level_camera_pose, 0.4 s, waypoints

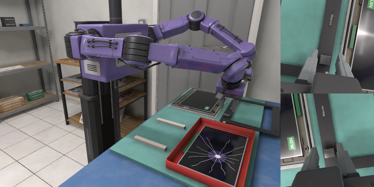R 364 335 750, 21 91 37, 83 3 -55, 38. L 471 335 909, -25 91 -34, -83 -3 55, 38. Base. Camera 400, 0 35 94, 100 1 0
R591584437521591537583503445038 L618584477475591466417497555038 B500500500

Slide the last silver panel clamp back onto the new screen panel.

R591590437521591536583503444038 L618590477
